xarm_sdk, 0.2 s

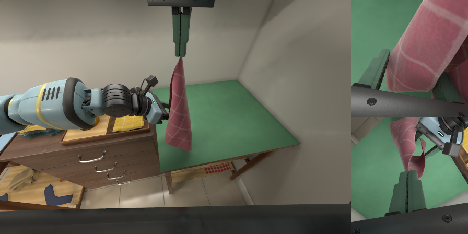R 476 -18 414, 0 0 -100, 26 97 0, 1. L 508 -2 180, 35 -74 -57, -90 -43 1, 55. Base. Camera 190 -2 513, 66 -1 -75, -2 -100 0
right.set_servo_cartesian([475.7, -18.3, 413.8, -179.9, -0.2, 165.1])
right.set_gripper_position(6)
left.set_servo_cartesian([508.0, -1.9, 180.5, 179.5, -55.0, -64.3])
left.set_gripper_position(425)
base.move(0.0, 0.0, 0.0)

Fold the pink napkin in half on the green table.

right.set_servo_cartesian([475.8, -18.1, 413.7, -179.8, -0.2, 165.1])
right.set_gripper_position(0)
left.set_servo_cartesian([509.1, 3.1, 158.5, 179.6, -55.0, -64.4])
base.move(0.2, 0.0, 0.0)
